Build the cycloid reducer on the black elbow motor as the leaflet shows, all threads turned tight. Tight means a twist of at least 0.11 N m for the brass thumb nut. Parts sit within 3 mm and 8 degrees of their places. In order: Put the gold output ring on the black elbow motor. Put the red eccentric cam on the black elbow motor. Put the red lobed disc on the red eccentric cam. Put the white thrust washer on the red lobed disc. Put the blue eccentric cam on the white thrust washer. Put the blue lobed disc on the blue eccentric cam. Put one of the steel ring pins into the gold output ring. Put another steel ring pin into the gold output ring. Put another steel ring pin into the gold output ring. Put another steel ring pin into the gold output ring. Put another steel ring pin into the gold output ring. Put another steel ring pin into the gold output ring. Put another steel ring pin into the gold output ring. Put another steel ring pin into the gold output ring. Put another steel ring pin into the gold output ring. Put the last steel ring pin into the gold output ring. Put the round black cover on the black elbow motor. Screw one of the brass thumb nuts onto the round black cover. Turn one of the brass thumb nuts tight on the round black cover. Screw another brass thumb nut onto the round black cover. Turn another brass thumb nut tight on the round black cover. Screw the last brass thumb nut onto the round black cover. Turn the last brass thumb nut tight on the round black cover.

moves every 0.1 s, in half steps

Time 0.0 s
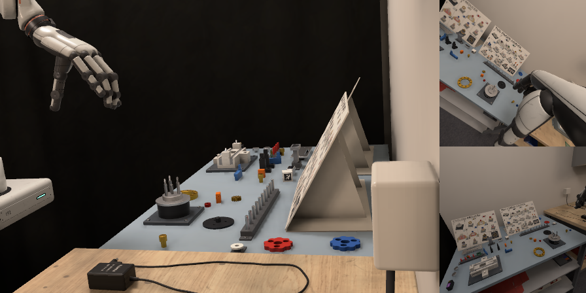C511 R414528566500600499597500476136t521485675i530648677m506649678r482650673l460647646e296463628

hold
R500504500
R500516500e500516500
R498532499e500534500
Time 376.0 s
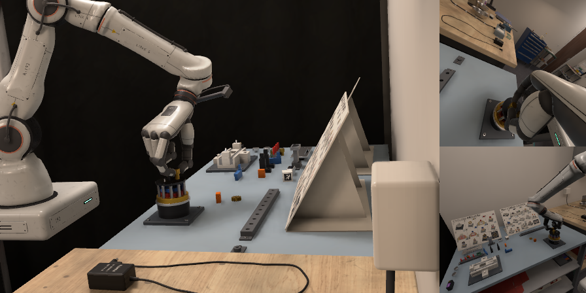C511 R465581570497600495443495418004t524548654i525584656m509563591r486560581l469559574e393466593

R497496497500450500500
R499496502500452500500
R508498512500470500500
R515500522
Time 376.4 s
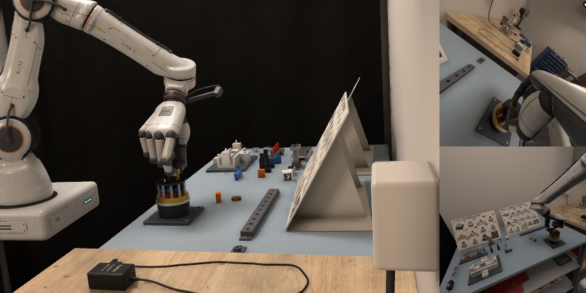C511 R465581570498600495472494404006t524548654i525586657m509563591r486560581l469559574e385464594

R497500518
R473500506
R467500486i501491497
R481498468i501492497
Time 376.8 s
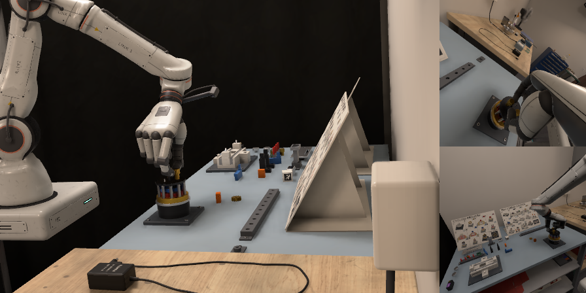C511 R462581571498600495472494404005t524547654i525585656m509563591r486560581l469559574e382463593

R505498463i500498499
R523498473t499503499i500501500
R534500491
R537502509t505510498
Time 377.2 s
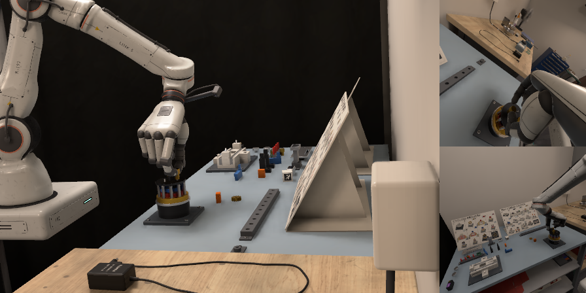C511 R466580567498600495472494404010t521542656i526583656m509563591r486560581l469559574e385463593

R517502527t505510497
R491502535t502503499i500501500m500499503r500499502l500499502
R470500524t500499501m500499508r500500505
R456500507t499497501i499499500l500499502
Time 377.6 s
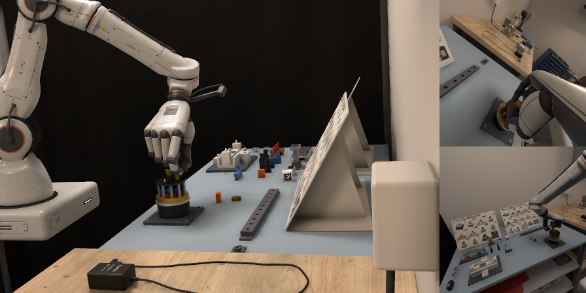C511 R468580571498600494473494404004t525550654i526589657m509562595r486560583l469558576e386464594

R454500487m500500505r500500504l500500502
R478496471i500494499l501500502
R505498463i500498500r500499502l501500502
R523498471r500499501l501500502
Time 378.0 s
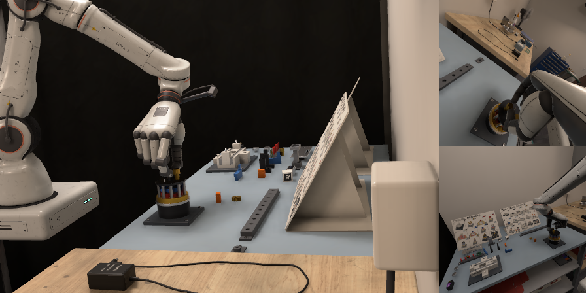C511 R463580568498600495472495404008t523544655i525585657m509562599r486560587l469558578e382463593

R535500489t501505499i500501500r500499501l500499502
R537502509t505509498r500499501
R515502526t505510498l501499501
R491500535t502503500m500500502r500499502l501499502
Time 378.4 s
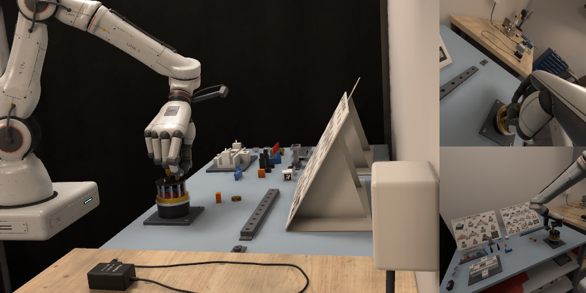C511 R469581569497600495472494404003t524549654i525586657m509562599r486558589l469557580e388464594

R470500524t500499500m500500503r500500503l501500502
R458500506501500498500r500500503l500500502
R458500486t499498500i500493498m500500503r500499502l500500502
R478496469i501493498r500499501
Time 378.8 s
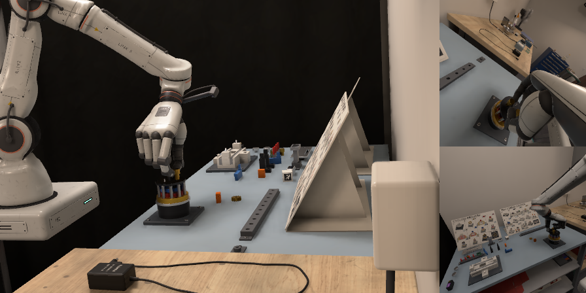C511 R463581571499600494472494404005t525548654i525587657m509562603r486558592l469556583e382463594

R506498461i500498499
R523498471
R534500491t502505499i500501500
R537502509t506509498
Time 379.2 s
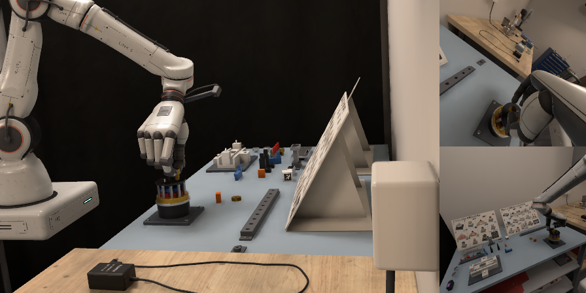C511 R466580567499600495472494404010t521542656i525585656m509562604r486557592l469556583e385463593

R517504527t505510498
R491502535t502503499
R470498524t500499500m499500501r500500501l501500501
R456498505
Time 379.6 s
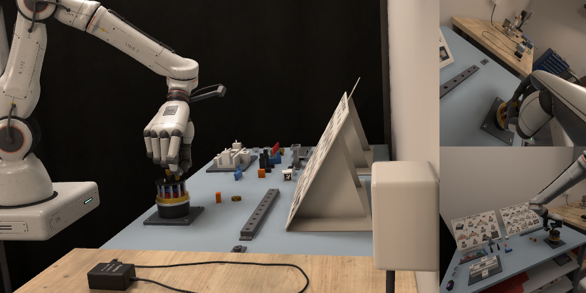C511 R468581571499600494473494404005t525550654i526590658m509562604r486557592l469556584e386464594

R455500487m500500501
R478496469i500494498
R506498461t499500500i500498499
R524498469
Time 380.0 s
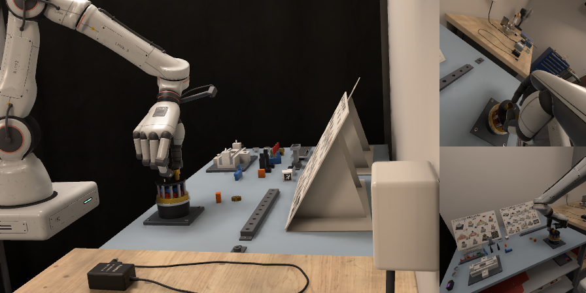C511 R463580568499600495472495404009t523543655i525585656m509562605r486557593l470556584e382463593

R535500489t501505499i500501500
R538502508t506509498
R522502509t505510498
R505500504t502503499
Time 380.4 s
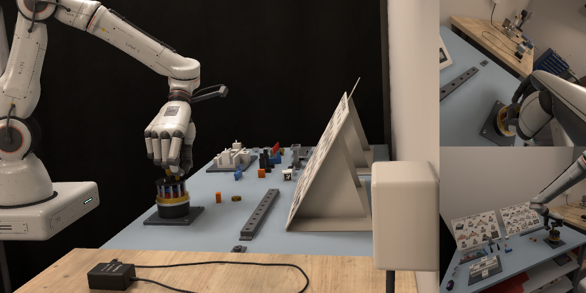C511 R469581568498600494472494404004t525549654i525586656m509562605r486557593l470556584e388464594

R498498499t500499500
hold
R497498501
R493500517
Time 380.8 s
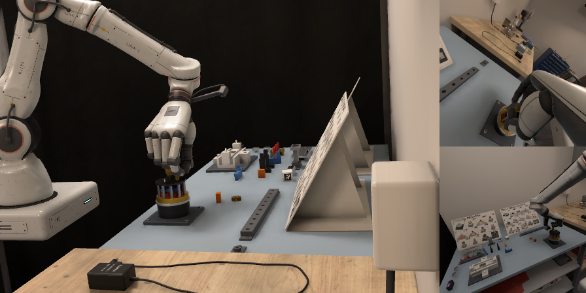C511 R469581568499600494472494404004t525548654i525586656m509562605r486557593l470556584e387464594

R485500530
R471500522
R458500506i500497500
R455500487
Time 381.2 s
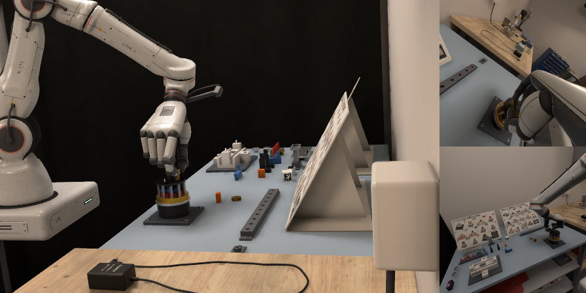C511 R464581571498600494472494404007t525548654i525590658m509562605r486557593l470556584e384463594

R478496469i500493498
R506498461i500498499
R523498471t498502500i500500499
R534500491t501506499i500501500
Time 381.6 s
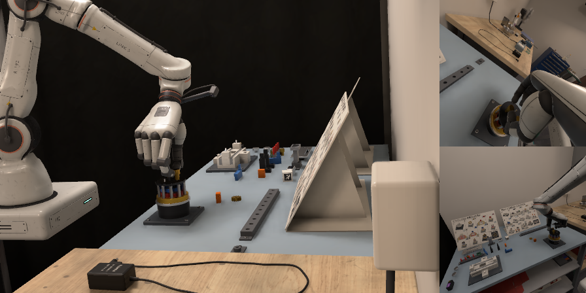C511 R464580567499600495472495404011t520541656i525585656m509562605r486557593l470556584e383463593

R537502509t505509498
R518504525t505510497
R493502536t502503499
R472498525t500499500
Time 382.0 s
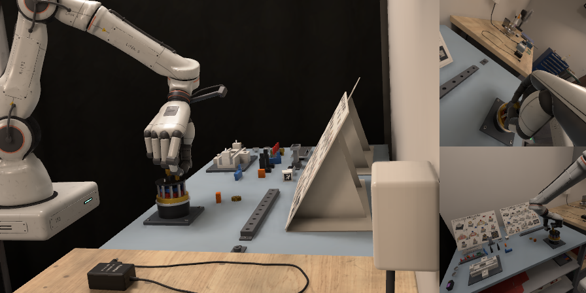C511 R468581571499600494472494404003t525550654i525587657m509562605r486557593l470556584e387464594

R458498506
R456500486i500494498
R478496469i500494498
R505498463
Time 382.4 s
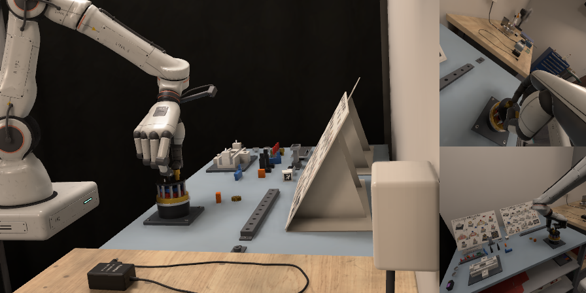C511 R462580569499600494472494404006t526547655i525586656m509562605r486557593l470556584e381462593

R523500471i500499500
R534500491i500501500
R537502509t505509499
R517504527t504509498
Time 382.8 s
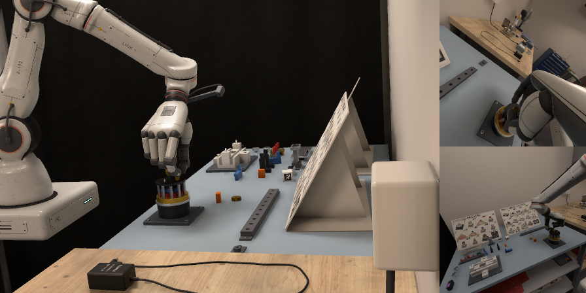C511 R468580568499600494472494404006t524547655i525586656m509562605r486557593l470556584e387464593

R491502535t501503499
R471498522t500499500
R456498505i500497500
R458500486r500500501
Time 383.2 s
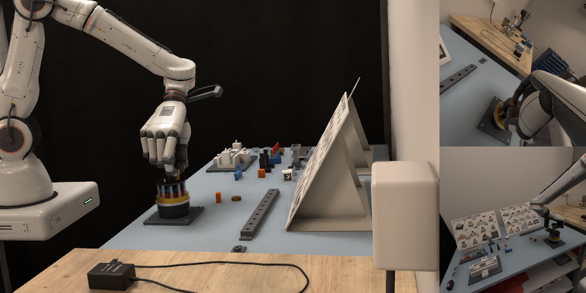C511 R464581571498600494472494404006t525549654i525590658m509562605r486557593l470556584e384463594

R478496469i500494498
R505498463i500498499
R523498471i500500499
R535500489t501505499i500501500
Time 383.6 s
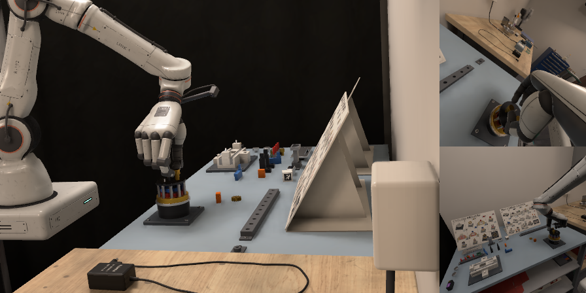C511 R464580567499600495472495404011t520541656i525585656m509562605r486557594l470556584e383463593

R537502509t505509498
R517504527t505509497
R491502535t502503499
R471498522t500499500
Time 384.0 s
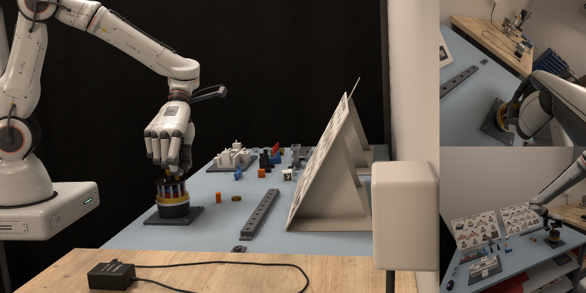C511 R468581571499600494472494404004t525550654i525588657m509562605r486557594l470556584e387464594

R458498506t499498501
R458500486i500494499
R478496469i500493498
R505498463i500498499
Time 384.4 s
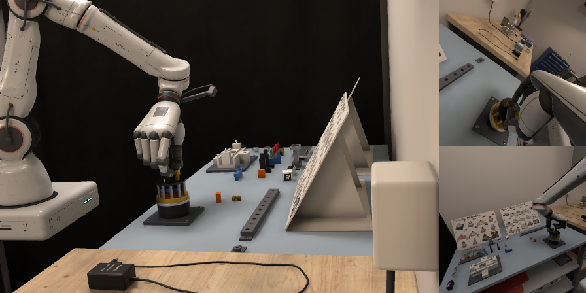C511 R462580569499600494472494404006t525547655i525585657m509562605r486557594l470556584e381462593

R523498471
R535500489i500501500
R537502509t505509498
R517504527t505510497
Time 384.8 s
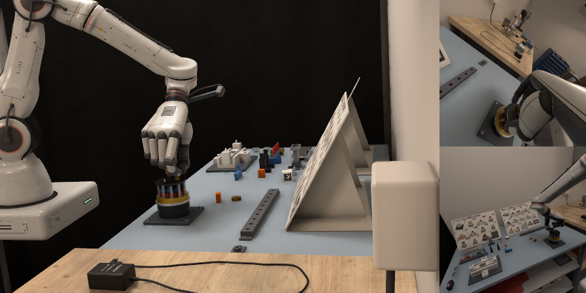C511 R468580568499600494472494404006t524546655i525585656m509562605r486557594l470556584e387464593

R491500535t502503499
R470498524t500499500
R456498505
R456500486i500494498
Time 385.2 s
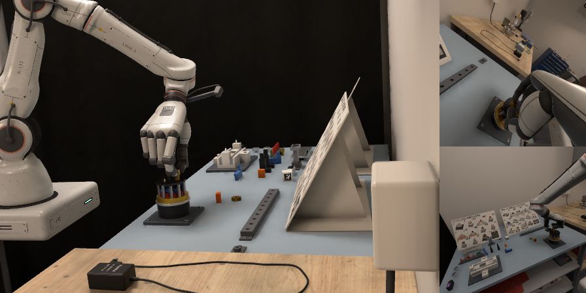C511 R464581571498600494472494404006t525549654i525590658m509562605r486557594l470556584e384463594

R476496470i500494498
R489498474i500498500
hold
Rt498504499i500501500
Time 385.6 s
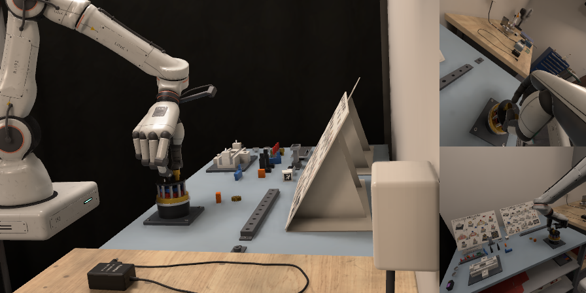C511 R462580568499600495472494404008t526544656i525585657m509562605r486557594l470556584e381462593

Rt498505499
R497500492t498506499
R511500485t498506498
R525500478t498507498
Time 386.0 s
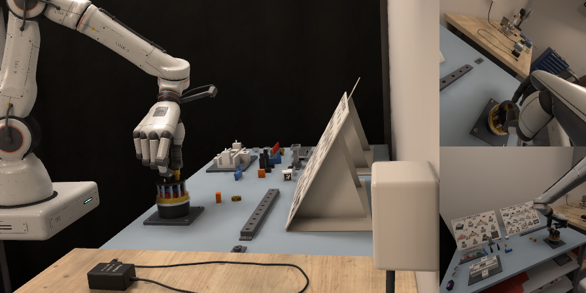C511 R463580568499600494472494404009t522544656i525586656m509562605r486557594l470556584e382463593

R535500489t501508497
R536502507t506511497
R518504525t508512496
R492502534t504505498
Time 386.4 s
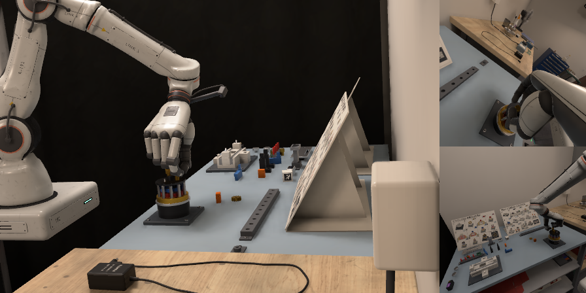C511 R469581569498600494472494404001t524552653i525586656m509562605r486557594l470556584e387464594

R473498523t501497501
R458498506t499495502
R458498486i500494498
R478496469i500494498
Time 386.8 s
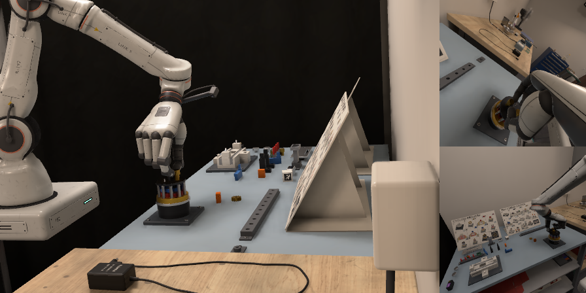C511 R463581571499600494472494404005t525548654i525587657m509562605r486557594l470556584e382463594

R505498463i500498500
R523498471t499501500
R535500489t502505499
R537502509t506508498
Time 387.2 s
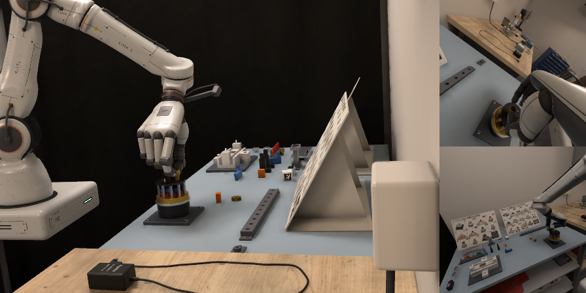C511 R466580567499600495472494404011t521542656i525585657m509562605r486557594l470556584e385463593

R517504527t505509497
R491502535t501503499
R471498522t499500500
R456498505t499498501i500498499
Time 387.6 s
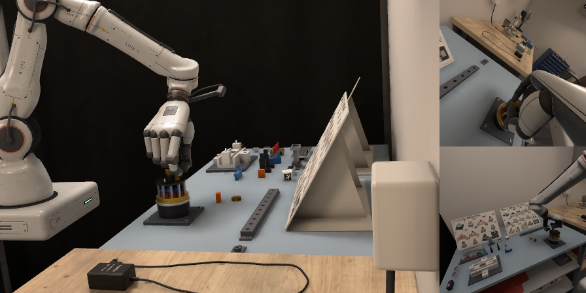C511 R468581571499600494473494404005t525550654i525590658m509562605r486557594l470556584e386464594

R455500487i500494498
R478496469
R505498463
R523498471t498502499i500500499
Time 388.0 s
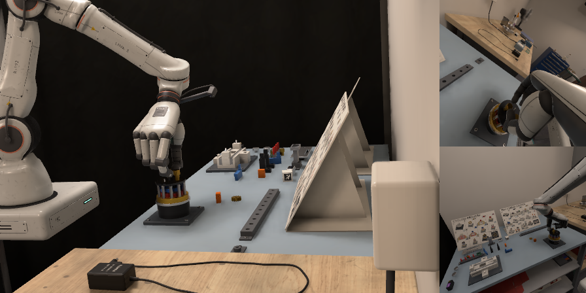C511 R463580568499600495472495404009t523543656i525585657m509562605r486557594l470556584e382463593

R535500489i500501500
R537502509t505509498
R519502528t505510497
R491502535t502503499
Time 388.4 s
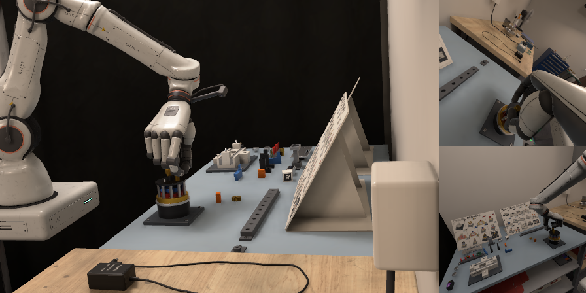C511 R469581570498600494472494404003t524549654i525586657m509562605r486557594l470556584e387464594

R471500522t500499500
R454500506i500497499
R455500487i500493498
R478496469i500493498
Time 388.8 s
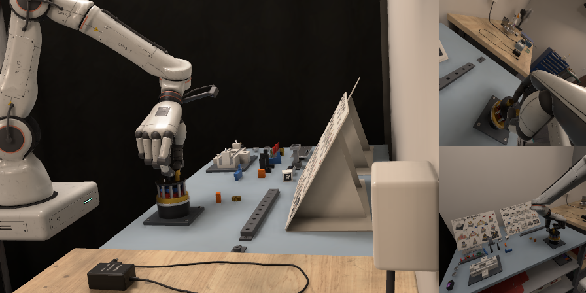C511 R463581571499600494472494404005t525548654i525586657m509562605r486557594l470556584e382463594

R506498461i500498499
R523498471i500501500
R534500491t502505499i500501500
R537502509t506509498
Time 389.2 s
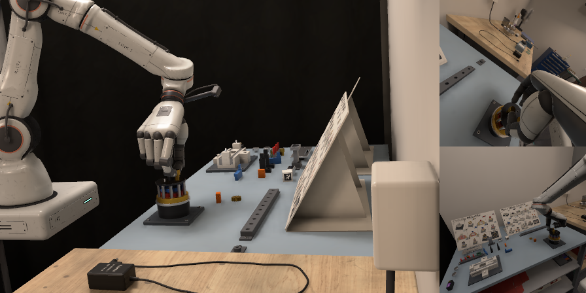C511 R466580567499600494472494404011t521542656i525585656m509562605r486557594l470556584e385463593

R518502525t506510498
R491500535t502503499
R470498524t500499500
R456500507
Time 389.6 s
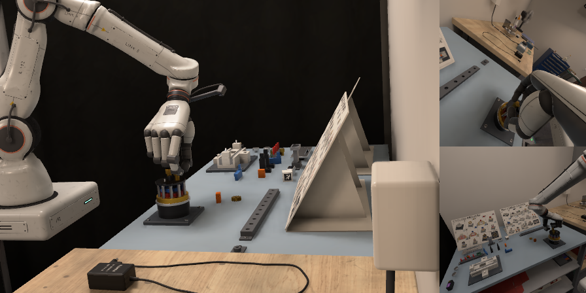C511 R468580571499600494473494404005t526550654i526590658m509562605r486557594l470556584e386464594

R451502488i500494498
R478496469i500494498
R506498461
R523498471t498501500i499500500
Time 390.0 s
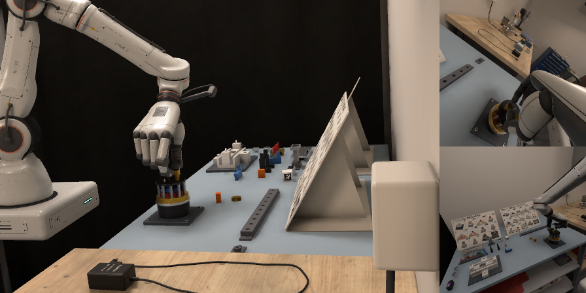C511 R463580568499600495472495404009t523543656i525585656m509562605r486557594l470556584e382462593

R535500489t501506499i500501500
R536502507500498500500t506508498
R505504513500482500500t506510497
R476502511500464500500t502503499
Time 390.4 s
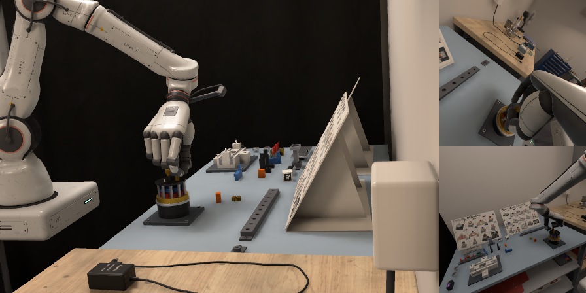C511 R468581568498600494478494403003t525549654i525586656m509562605r486557594l470556584e385463593

R472498503501452498500t500499500
R487498501500450500500
R494498498500468500500
Rt499500500
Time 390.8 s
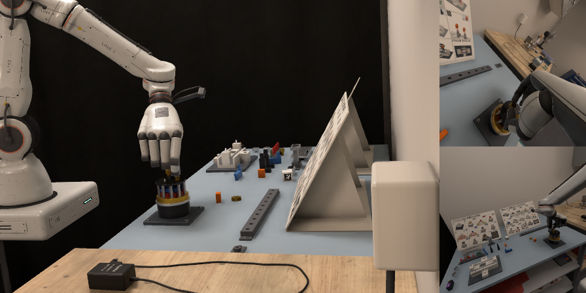C511 R465581569500600494509494401005t525548654i525586656m509562605r486557594l470556584e373461592

hold
hold
Rt499503500i500498500
Rt499505500i500495500
Rt499500500
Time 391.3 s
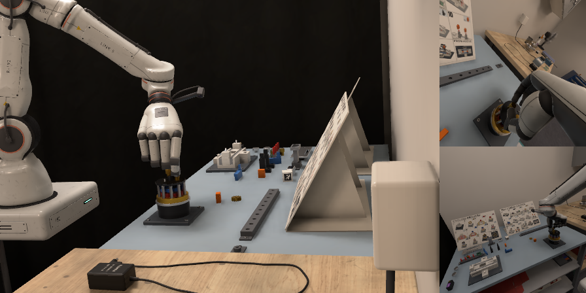C511 R465581569500600494509494401003t525548655i525584657m509562605r486557594l470556584e372460592

Ri500499500
Rt500506497i501495497m500500499r500500498l500500499
R498500499t501513494i502490494m500500495r500500496l500500496
Rt502517492i503485492r500500496l501500496
Ri503486493m500500495r500500496l501501496
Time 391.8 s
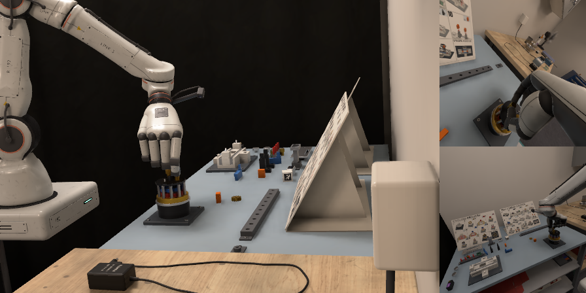C511 R465581569500600494509494401001t525550654i526582656m509562601r486557591l470556581e373461592

Rm500500496r500500496l501501496
Rt501515493m500500496r500500496
Ri502486493m500500496r500501496l500501497
Rm500500496r500501496l500501497
